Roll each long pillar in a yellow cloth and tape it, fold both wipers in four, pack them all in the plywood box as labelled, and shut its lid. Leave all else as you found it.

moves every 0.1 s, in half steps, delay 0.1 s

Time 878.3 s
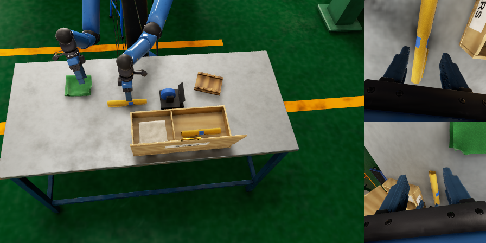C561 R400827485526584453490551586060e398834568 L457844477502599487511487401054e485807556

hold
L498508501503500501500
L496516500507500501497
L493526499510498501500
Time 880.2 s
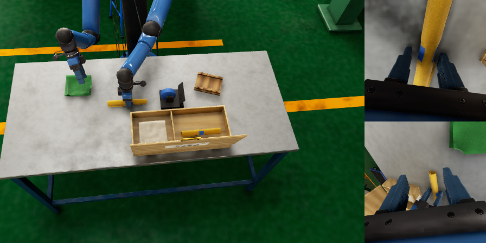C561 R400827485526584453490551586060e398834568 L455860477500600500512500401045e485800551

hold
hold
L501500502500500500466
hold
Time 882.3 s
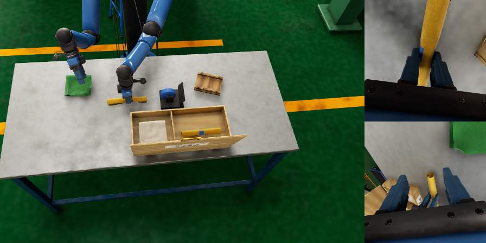C561 R400827485526584453490551586060e398834568 L455854477500600498512498401023e485802552

L498480501497500499500
hold
L500494500
hold
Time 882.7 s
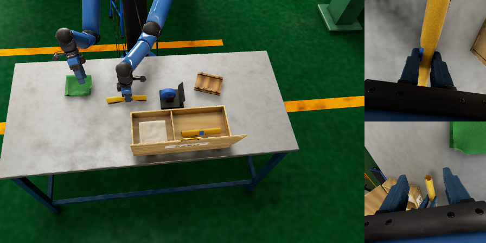C561 R400827485526584453490551586060e398834568 L455852477500600497512497401023e485802553

L501496502
L501494502
L501478502495500498500
L504460503490500499500
L508442502484500500500
L516430500480500497500
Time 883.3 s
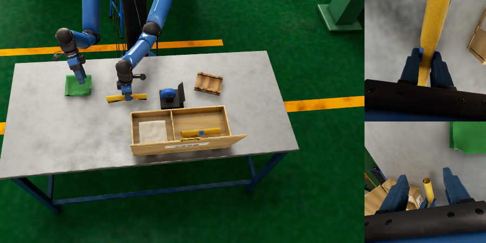C561 R400827485526584453490551586060e398834568 L456846477501600491512491401023e485805555

L522434499480500497500
L528444496483500498500
L539452492485500497500
L552458490487500498500
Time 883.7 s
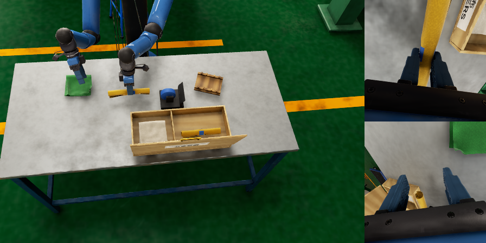C561 R400827485526584453490551586060e398834568 L461833476502597477512477403023e487809557

L564464488488500499500
L573466488487500498500
L577470488487500498500
L579476487487500498500
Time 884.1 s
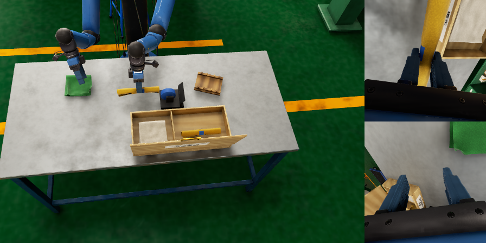C561 R400827485526584453490551586060e398834568 L476826473504595468511468406023e494812558

L577482486490500499500
L572490486493500499500
L569494485
L569496485
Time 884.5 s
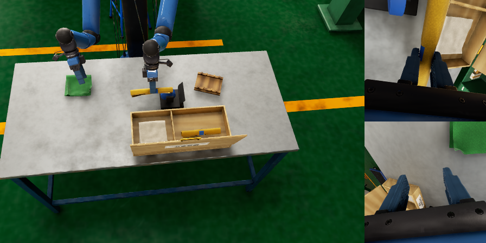C561 R400827485526584453490551586060e398834568 L492823470504592462511461408023e502814557

L572496482
L572498482
L572498482
L573498479
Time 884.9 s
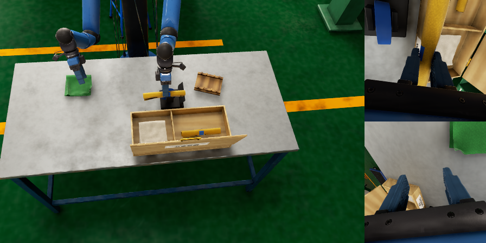C561 R400827485526584453490551586060e398834568 L508823466504592462511462408023e510812555

L571498475
L569498476
L567500477502500499500
L566500475
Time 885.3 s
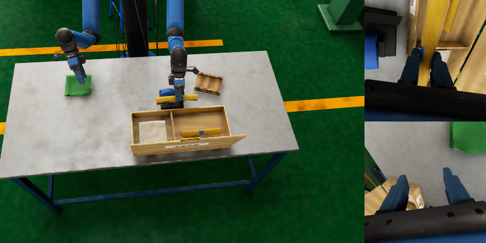C561 R400827485526584453490551586060e398834568 L524824461504592462511462408023e518808552

L564500475
L559500475
L558508473500500500500
L559518470502500499500
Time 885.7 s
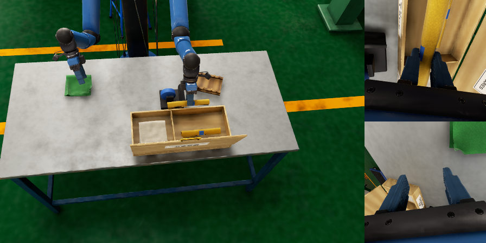C561 R400827485526584453490551586060e398834568 L538825455504593463511463408023e525802548

L558532469503500501500
L552544470503500501500
L538552477502498499500
L520554487502498499500
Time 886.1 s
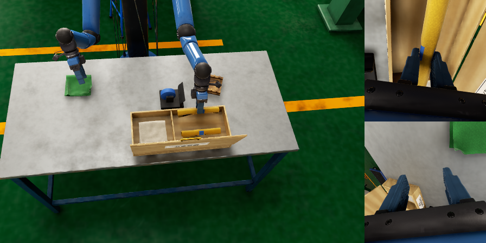C561 R400827485526584453490551586060e398834568 L550834448504594465511465407023e531794545

L507560496502500499500
L500560500
L497554504
L498538501
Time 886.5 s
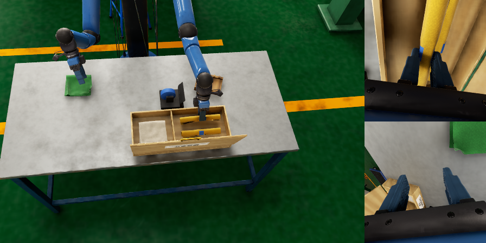C561 R400827485526584453490551586060e398834568 L552848446504594466511466407023e531794545

L498518501
L498502501
L499496503
hold
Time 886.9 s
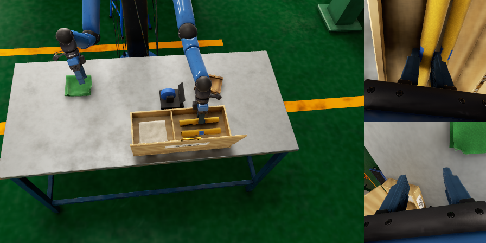C561 R400827485526584453490551586060e398834568 L552852447504594466511466407023e531794544

hold
L500498500
L500500500
L500502500
L499504503
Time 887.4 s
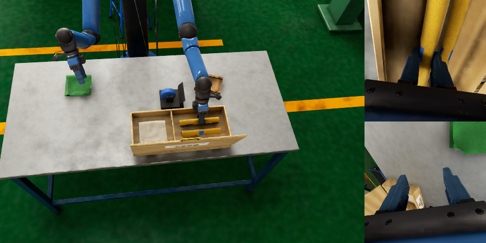C561 R400827485526584453490551586060e398834568 L552853446504594466511466407023e531793544

L499504503
L500506500
L500506500
L499504503
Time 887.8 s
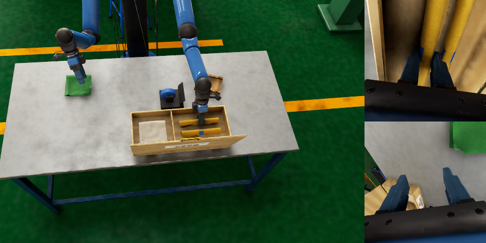C561 R400827485526584453490551586060e398834568 L552855446504594466511466407023e531793544

L499504503
L500504500
L500504500
L500504500
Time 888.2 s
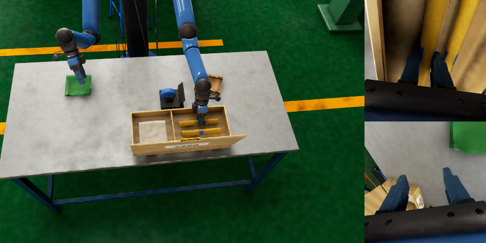C561 R400827485526584453490551586060e398834568 L552857446504594466511466407023e531793544

L499504503
L499496503
hold
hold
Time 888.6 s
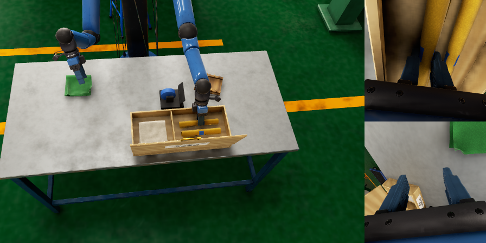C561 R400827485526584453490551586060e398834568 L552857447504594466511466407023e531793544

hold
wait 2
L500496500498500501510
L501498497498500501508
L501498497
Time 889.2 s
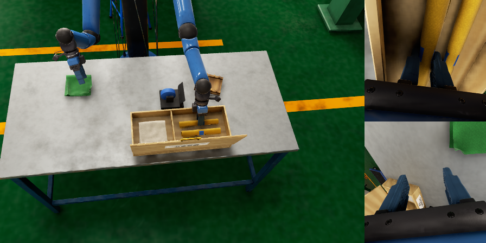C561 R400827485526584453490551586060e398834568 L552857446504594466511465407023e531793544

L501496497500500500512
L500496496
L501498497
hold
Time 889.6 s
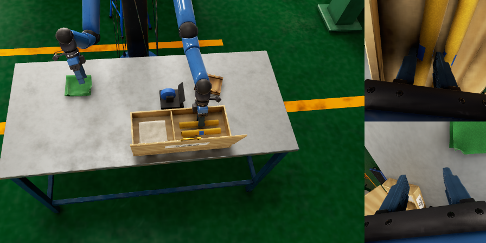C561 R400827485526584453490551586060e398834568 L552857445504594466511465407032e532790543

L500498500500500500504
L499492503
L498484505
L499476510
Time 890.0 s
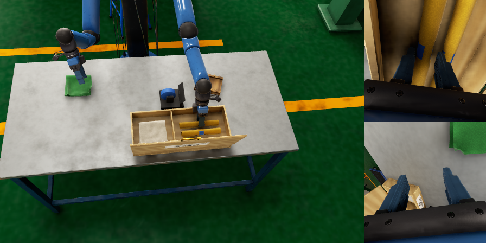C561 R400827485526584453490551586060e398834568 L552855446504594466511465407036e531792544

L499472510
L499482507
hold
L500498500
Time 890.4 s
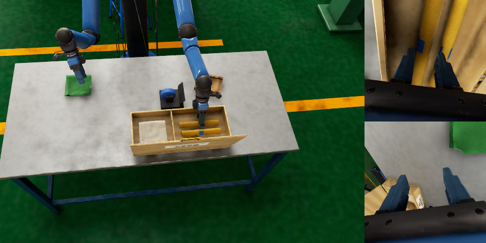C561 R400827485526584453490551586060e398834568 L552851447504594465511465407036e531795545

L500498500
hold
L499496503500500500503
L499480503
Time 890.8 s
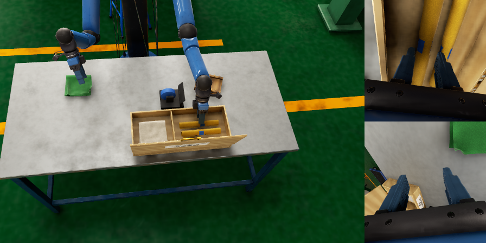C561 R400827485526584453490551586060e398834568 L552851447504594465511465407036e531795545

L498460505500500500505
L497436511496500502500
L494422519493500504503
L487418530491502509500
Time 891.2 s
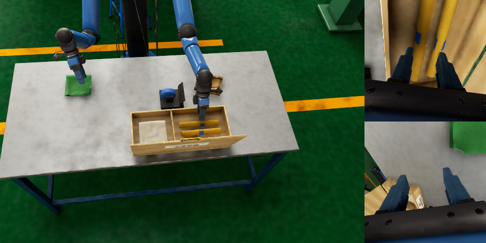C561 R400827485526584453490551586060e398834568 L551838450503593463512463408044e531799548

L475418538489506513504
L468424547488506516500
L464430551486506517500
L462440557487508518500
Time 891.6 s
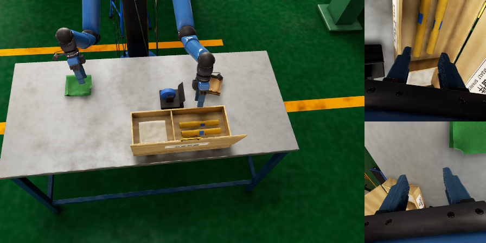C561 R400827485526584453490551586060e398834568 L544821459492588454512455412048e531808554

L463450561487508518505
L461458567487508518500
L458462570487508518500
L464472560489508517500
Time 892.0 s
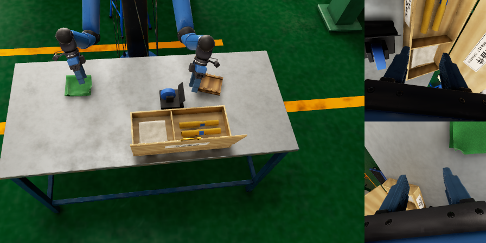C561 R400827485526584453490551586060e398834568 L536811473478581446514448416053e531817562

L474484544493506513500
L486494524497504506500
hold
hold
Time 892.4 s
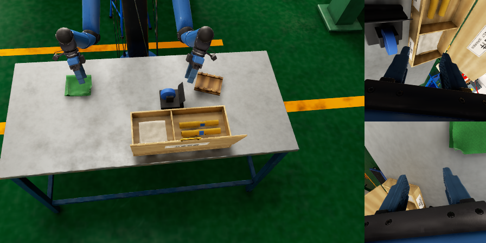C561 R400827485526584453490551586060e398834568 L532809480472578444514445418053e531820566

L500498500
hold
L500500500
Re501496506 Le497498504
R500500500
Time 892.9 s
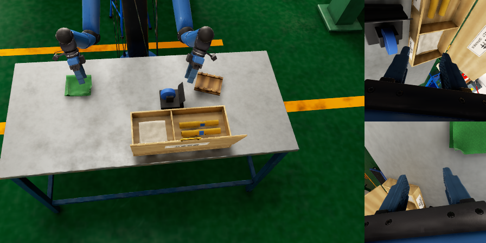C561 R400827485526584453490551585060e398834568 L532809479472578444514445418053e531820566

R500502500e502488512 Le496492509
Re504484516 Le496488514
Re505482518 Le494486515
Re503482519 Le495486516
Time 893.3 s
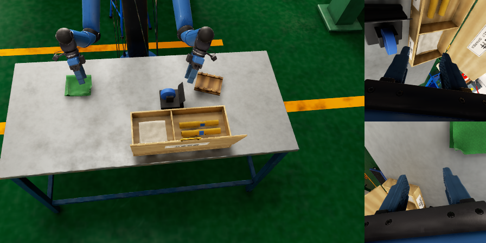C561 R400827485526584453490551586060e399831571 L532809479472578444514445417053e531817569

Re504478520 Le495482516
Re505474522 Le494480519
Re506472524 Le493478520
Re506468524 Le493476520
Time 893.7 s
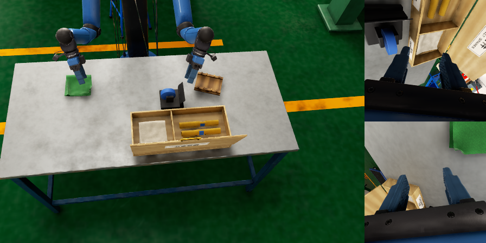C561 R400827485526584453490551586060e400825575 L532809479472578444514445417053e529813572

Re506468524 Le494474522
Re505466522 Le493474520
Re505466522 Le493474520
Re504466520 Le494472519
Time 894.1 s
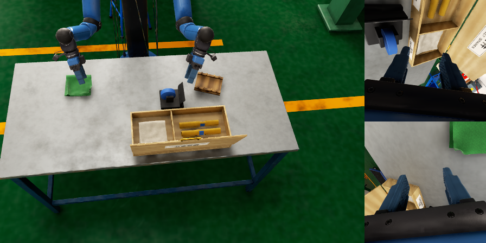C561 R400827485526584453490551586060e401818580 L532809479472578444514445417053e528807576

Re504466520 Le494472519
Re505464518 Le493472517
Re505464518 Le493470517
Re504464516 Le495470516
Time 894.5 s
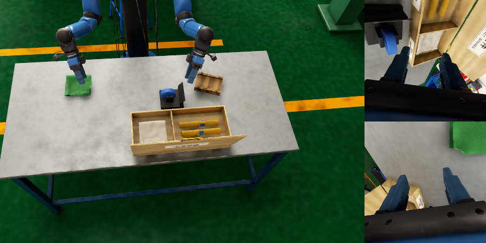C561 R400827485526584453490551586060e402810584 L532809479472578444514445417053e527800580

Re504464516 Le495470516
Re503464514 Le495468516
Re503462514 Le494468515
Re502462512 Le496466514
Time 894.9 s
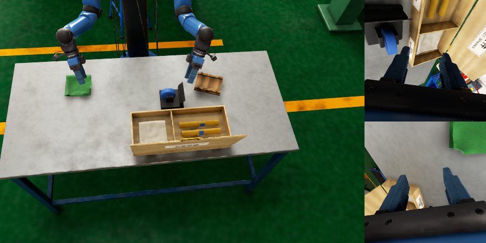C561 R400827485526584453490551586060e402802587 L532809479472578444514445417053e526793583

Re503466510 Le497470511
Re502474508 Le498478508
R500498500e501480506 Le498484505
R500496500e502484504 Le498486505
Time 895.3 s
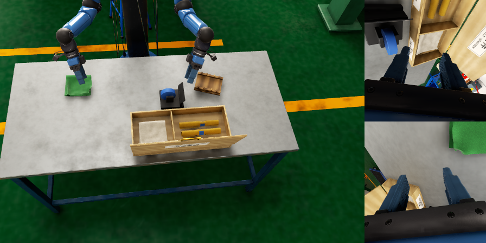C561 R400827485526584453490551586060e403796589 L532809479472578444514445417053e525788585

Re501488502 L500496500
hold
hold
hold
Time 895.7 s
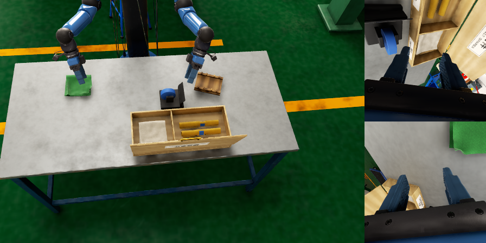C561 R400827485526584453490551586060e403794589 L532809479472578444514445417053e525786585

hold
R494502506504500503500
R486506512510502506500
R480510518516502509500
R476514522523502513500
